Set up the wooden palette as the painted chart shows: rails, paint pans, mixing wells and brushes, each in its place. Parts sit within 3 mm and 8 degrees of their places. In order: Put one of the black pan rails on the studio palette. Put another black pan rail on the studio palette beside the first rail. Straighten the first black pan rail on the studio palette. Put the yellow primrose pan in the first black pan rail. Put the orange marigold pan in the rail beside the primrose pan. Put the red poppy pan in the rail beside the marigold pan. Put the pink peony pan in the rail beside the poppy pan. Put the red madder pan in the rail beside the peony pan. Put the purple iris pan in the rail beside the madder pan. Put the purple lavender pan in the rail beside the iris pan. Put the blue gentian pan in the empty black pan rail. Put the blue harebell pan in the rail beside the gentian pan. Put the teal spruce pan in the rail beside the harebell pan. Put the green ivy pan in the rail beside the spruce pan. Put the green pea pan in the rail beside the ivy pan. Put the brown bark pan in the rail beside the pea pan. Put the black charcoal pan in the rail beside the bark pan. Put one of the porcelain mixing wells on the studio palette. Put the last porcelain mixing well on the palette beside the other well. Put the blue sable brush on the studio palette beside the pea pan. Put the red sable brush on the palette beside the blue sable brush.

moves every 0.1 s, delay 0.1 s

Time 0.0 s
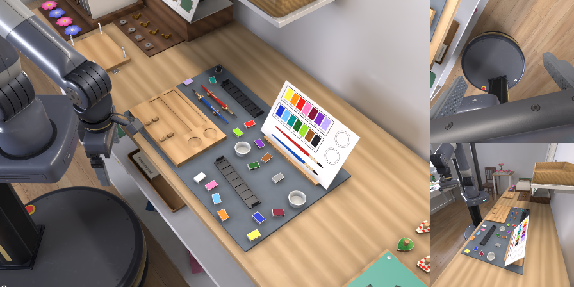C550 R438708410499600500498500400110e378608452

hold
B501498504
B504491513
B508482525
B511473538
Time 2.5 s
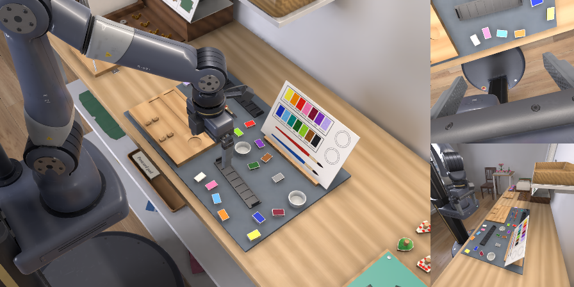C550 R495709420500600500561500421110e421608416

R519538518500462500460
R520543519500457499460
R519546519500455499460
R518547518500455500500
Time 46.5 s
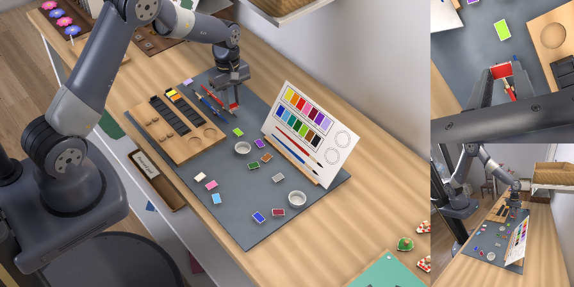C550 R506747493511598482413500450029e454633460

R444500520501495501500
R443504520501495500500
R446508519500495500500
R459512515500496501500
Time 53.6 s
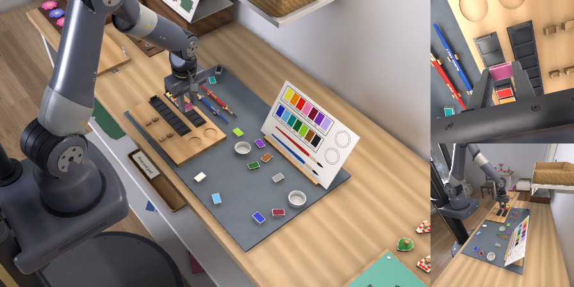C550 R475748495501600499420500440029e441623455

R496512515501499501500
R499504504
hold
hold
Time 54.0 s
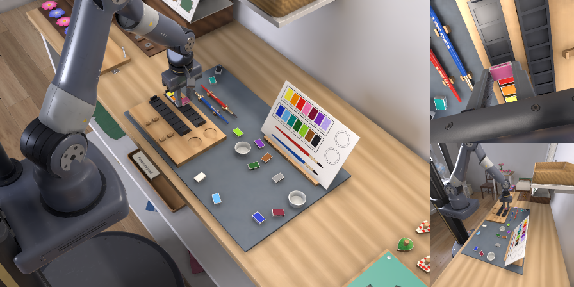C550 R473754503500600500421500439029e442628461

hold
hold
R500499498
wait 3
R499507498
R499514498500501499500
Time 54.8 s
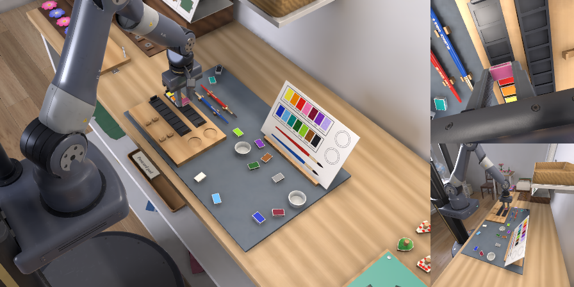C550 R473753503500600500421500439029e442627461

R499513499
R499509500500500500500
hold
R500501499
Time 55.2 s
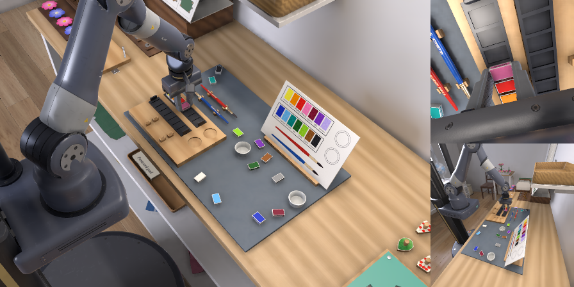C550 R472759503500600500420500439029e444630464

hold
hold
R500500499500500500510
R500500499500500500509
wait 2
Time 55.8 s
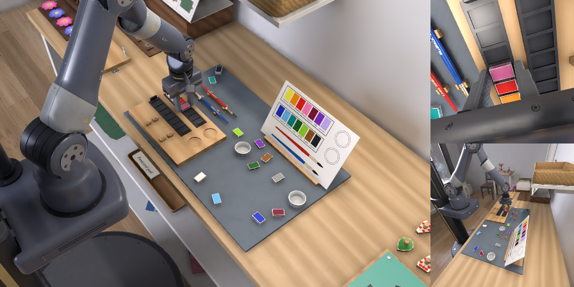C550 R472759503500600500420500439038e444630464

R502491495500501500500
R506476489500503500500
R516471476501505500500
R528478459500508500500
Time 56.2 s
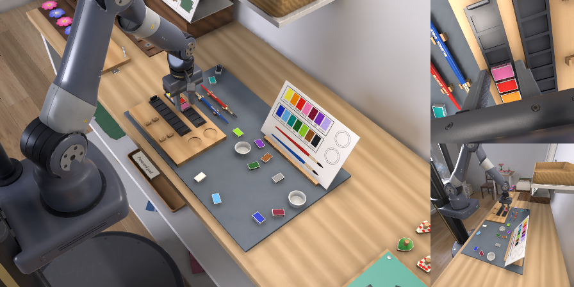C550 R474755501500600500419500441038e443628461

R536488448500510500500
R538495445500510500500
R538498444500510500500
R538499444499511500500
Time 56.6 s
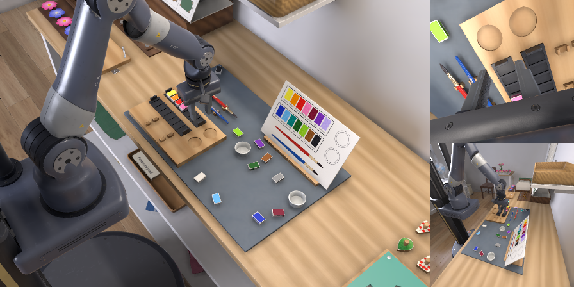C550 R488748481500600501412500452038e447623447

R539500444499511500500
R539500444499510499500
R539500444499510499500
R539500444500510499500
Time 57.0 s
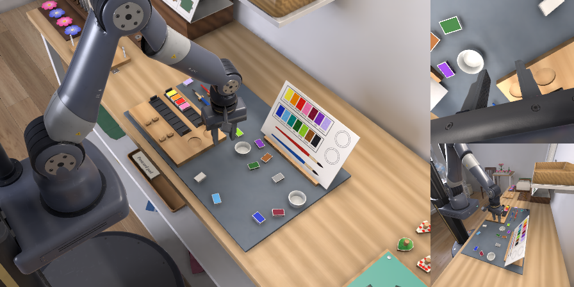C550 R504748457500600501406500467038e455623435

R539500444500510500500
R539500444499511500500
R538502445499510500500
R539505444499510499500
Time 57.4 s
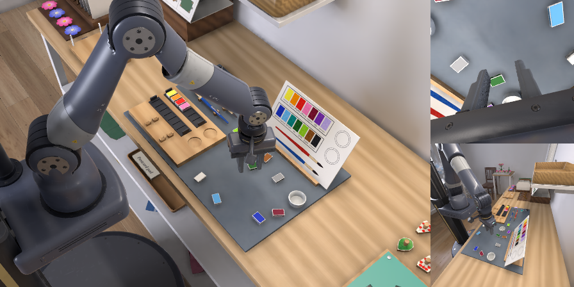C550 R521748432499600501402500482038e464627424

R533510452499509499500
R524516465500508500500
R515516479500505500500
R506508491499502499500
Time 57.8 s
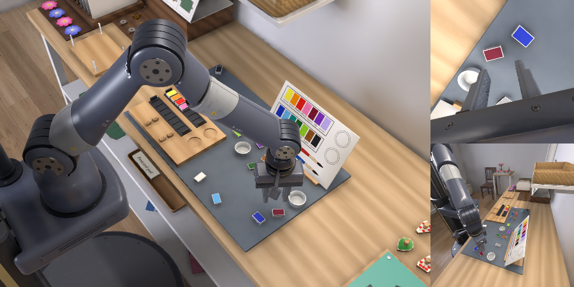C550 R535753412499600501400499496038e474635413

hold
hold
hold
hold
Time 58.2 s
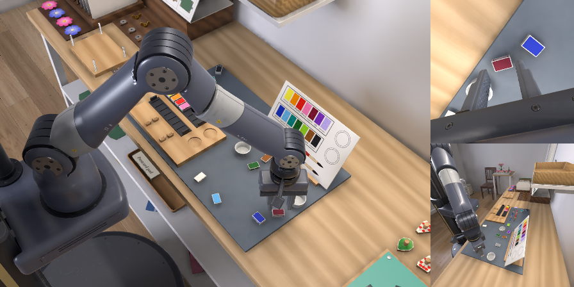C550 R536755409500600500400500498038e475637412

hold
R499499502
hold
hold
hold
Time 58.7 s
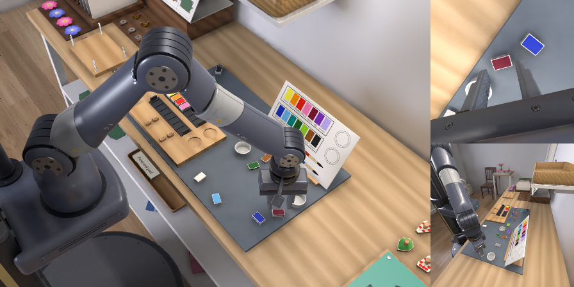C550 R536755410500600500400500498038e475637413

R500509500
R500517501
R500519501
R499515501
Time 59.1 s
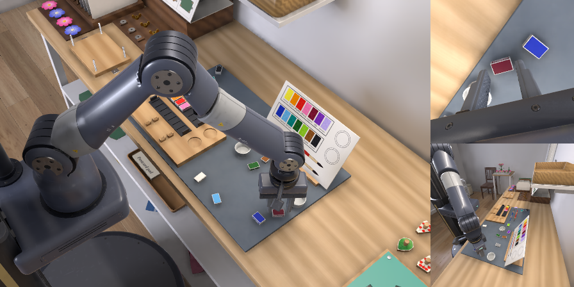C550 R537760410500600500400500498038e477639413

R499508500
R499502500500500500487
hold
hold
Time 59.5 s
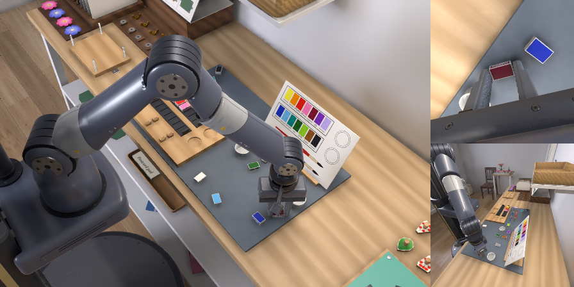C550 R537763410500600500400500498030e479641413

hold
R499496500500499500500
R497481502500498500494
R494466508500497500500
R482465524500494500500
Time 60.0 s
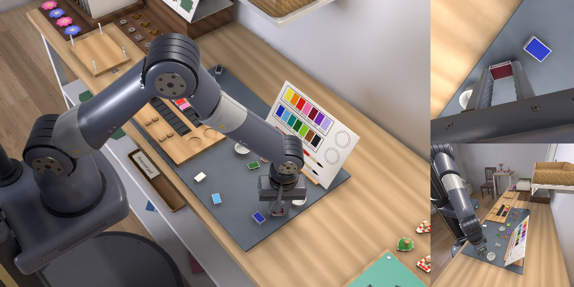C550 R536759411500600500400500496029e477639413

R471472540500491500500
R464483550500490500500
R462492553501490501500
R462497553501489501500
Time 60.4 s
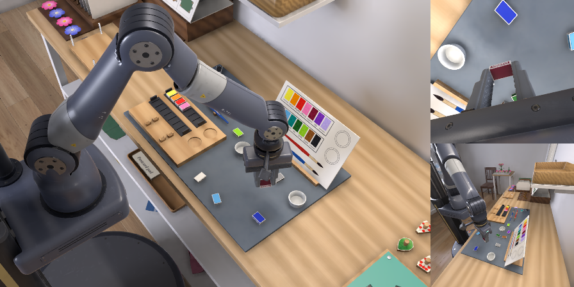C550 R526748426501600499401501485029e466628421

R462499553500489500500
R462500553500490500500
R461500554501490501500
R462500553501490500500
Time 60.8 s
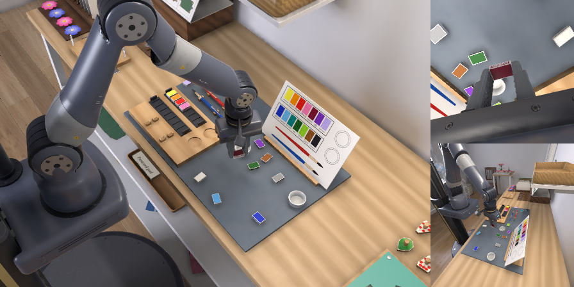C550 R509747450500600499405500469029e457624432

R462500553501490500500
R462500554501490501500
R463500553501490501500
R463503553501489500500
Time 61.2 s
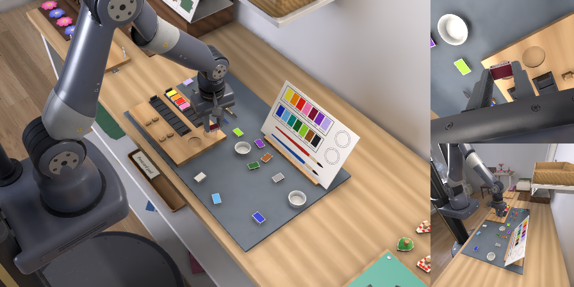C550 R493747473500600500411500455029e449622443

R465507551501490500500
R471513541500492500500
R481517528500493501500
R491512514
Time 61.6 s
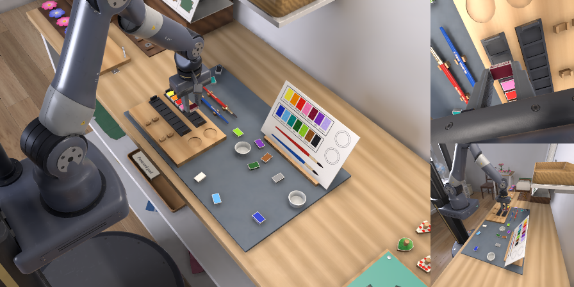C550 R478750495501600499418500442029e443625456

R497504503501499500500
R500500499
hold
hold
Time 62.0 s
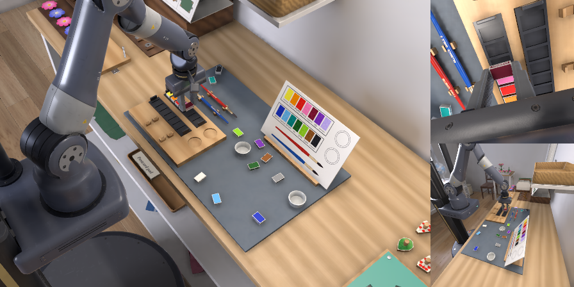C550 R476753498500600500421500439029e444627459

hold
R501499498
hold
hold
hold
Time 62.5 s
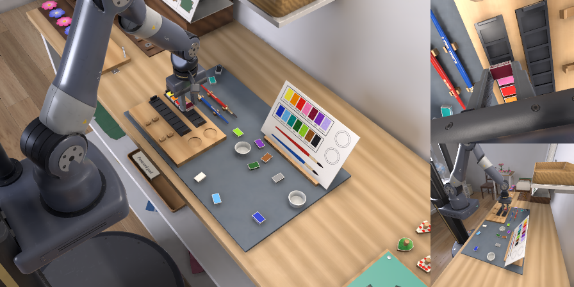C550 R476753498500600500421500439029e444627459

R500507499
R499513500
R499513500
R500509500
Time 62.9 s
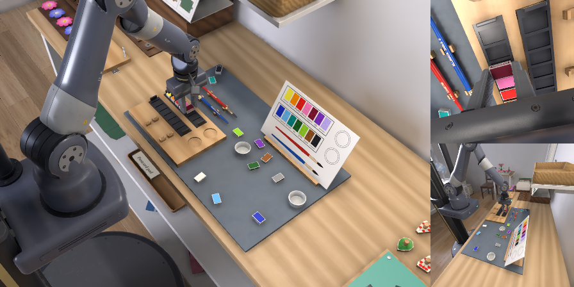C550 R476756498500600500421500439029e445628460

R500504499
hold
hold
R500501499500500500510
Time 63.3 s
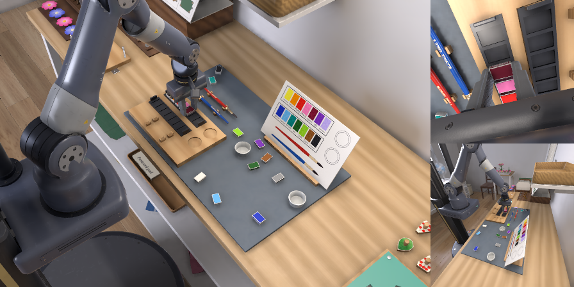C550 R476759499500600500421500439029e446630462

R500501499500500500509
R500500499
hold
R502491497500497500500
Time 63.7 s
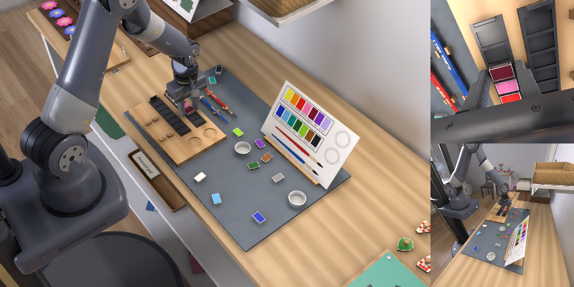C550 R476759498500600500421500439038e446630462

R507477495500492500500
R519472488500483500500
R536479479500472500500
R548488472500465500500
